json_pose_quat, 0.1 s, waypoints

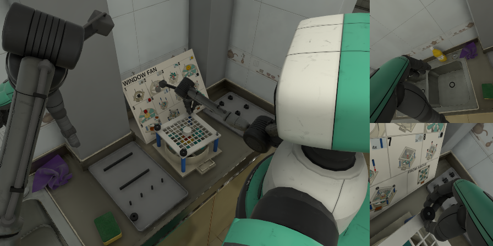R 499 -485 908, 2 0 -100, 9 -100 0, 18, tips 10 31 123, 26 64 125, 7 65 125, -10 41 57, -22 41 52. L 424 173 1387, 0 0 -100, -100 0 0, 96, tips 15 12 123, 21 -106 124, 4 -106 125, -13 -107 122, -28 -104 102. Base. Camera 59 356 1719, 35 -64 -69, -87 -49 1
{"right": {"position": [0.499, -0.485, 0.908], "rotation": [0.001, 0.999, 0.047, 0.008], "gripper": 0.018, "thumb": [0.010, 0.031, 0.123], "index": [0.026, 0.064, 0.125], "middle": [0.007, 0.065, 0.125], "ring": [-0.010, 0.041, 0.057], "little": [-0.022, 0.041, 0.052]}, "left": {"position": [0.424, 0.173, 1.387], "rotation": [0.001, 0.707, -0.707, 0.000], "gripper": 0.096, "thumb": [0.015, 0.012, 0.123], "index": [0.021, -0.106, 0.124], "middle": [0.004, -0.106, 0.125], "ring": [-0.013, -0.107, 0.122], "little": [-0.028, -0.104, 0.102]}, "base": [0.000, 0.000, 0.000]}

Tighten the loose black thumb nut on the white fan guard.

{"right": {"position": [0.498, -0.485, 0.908], "rotation": [0.001, 1.000, -0.027, 0.008], "gripper": 0.003, "thumb": [0.020, 0.061, 0.111], "index": [0.022, 0.049, 0.119], "middle": [0.006, 0.049, 0.118], "ring": [-0.010, 0.041, 0.056], "little": [-0.021, 0.041, 0.052]}, "left": {"position": [0.424, 0.173, 1.388], "rotation": [0.000, 0.707, -0.707, 0.000]}, "base": [0.000, 0.000, -0.001]}
